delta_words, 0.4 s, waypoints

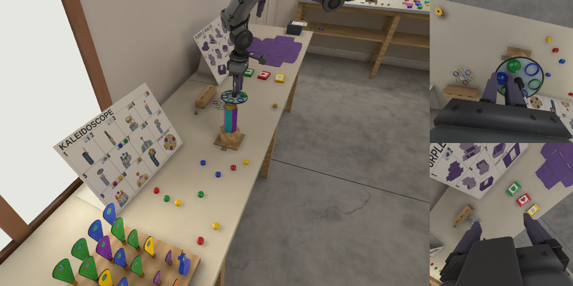R 178 407 1403, -11 98 15, 84 1 55, 94. L 91 557 954, 0 100 0, -39 0 -92, 20. Base. Camera 778, 0 67 74, 100 1 0

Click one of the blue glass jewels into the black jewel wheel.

R right 1 L right 2 down 8 near 1 tipaway 0 close 20 B500500500
